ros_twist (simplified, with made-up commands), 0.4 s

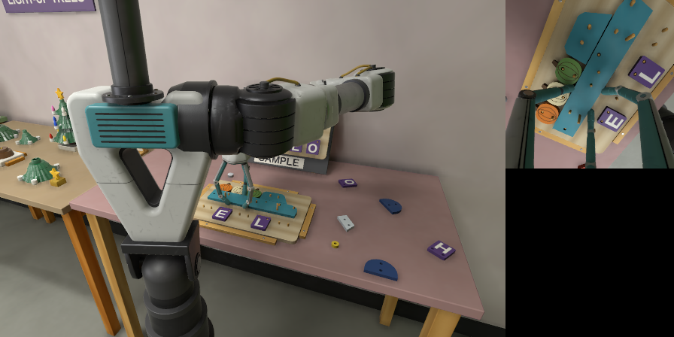R 326 -124 25, 0 0 -100, -95 32 0, 57, tips 0 -41 199, 26 18 199, -26 18 199. Base. Camera -444 -214 546, 88 5 -47, 5 -100 -1

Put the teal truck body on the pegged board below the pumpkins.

twist: {linear: {x: 0.000, y: 0.000, z: 0.000}, angular: {x: 0.00, y: 0.00, z: 0.00}}
gripper: {position: 0.062}
thumb: {thumb_x: 0.000, thumb_y: -0.026, thumb_z: 0.004}
index: {index_x: 0.031, index_y: 0.034, index_z: 0.007}
middle: {middle_x: -0.029, middle_y: 0.034, middle_z: 0.006}
cmd_vel: {linear: {x: 0.000, y: 0.000}, angular: {z: 0.000}}
